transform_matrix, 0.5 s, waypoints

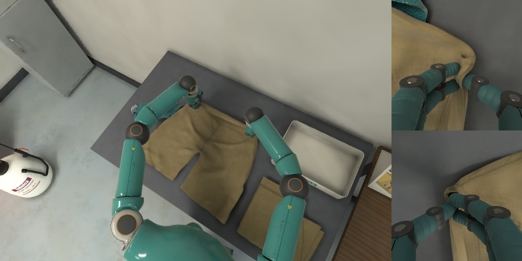R 663 -36 54, 18 -3 -98, -97 16 -18, 0, tips 0 -11 144, 12 -1 146, -12 2 146. L 708 272 51, 17 -3 -99, 97 -16 17, 0, tips 0 13 145, 12 -4 147, -12 -3 146. Base. Camera 177 -72 1170, 32 24 -92, 40 -91 -10
right matrix: -0.166 -0.970 0.176 0.663 -0.986 0.162 -0.035 -0.036 0.005 -0.179 -0.984 0.054; gripper: 0.000; thumb: 0.000 -0.011 0.144; index: 0.012 -0.001 0.146; middle: -0.012 0.002 0.146
left matrix: 0.158 0.973 0.169 0.708 0.987 -0.156 -0.027 0.272 0.000 0.171 -0.985 0.051; gripper: 0.000; thumb: 0.000 0.013 0.145; index: 0.012 -0.004 0.147; middle: -0.012 -0.003 0.146
base: 0.000 0.000 0.000

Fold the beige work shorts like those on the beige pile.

right matrix: -0.167 -0.971 0.174 0.665 -0.986 0.163 -0.036 -0.037 0.006 -0.177 -0.984 0.052; thumb: 0.000 0.016 0.128; index: 0.012 -0.023 0.131; middle: -0.012 -0.020 0.132
left matrix: 0.158 0.973 0.167 0.710 0.988 -0.156 -0.026 0.272 0.001 0.169 -0.986 0.050; thumb: 0.000 -0.016 0.127; index: 0.012 0.023 0.132; middle: -0.012 0.020 0.132
